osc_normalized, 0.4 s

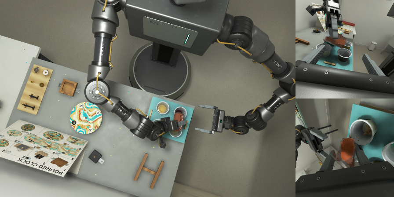R 451 178 150, -37 63 -69, 31 -61 -73, 56. L 392 269 157, 10 -99 -14, -99 -10 0, 110. Base. Camera 529 22 1344, -13 -3 -99, -29 96 1

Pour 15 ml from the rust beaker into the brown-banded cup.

[-0.015, -0.002, 0.066, 0.040, -0.431, -0.002, 0.07, 0.000, 0.000, 0.000, 0.000, 0.000, 0.000, -1.00, 0.000, 0.000, 0.000]
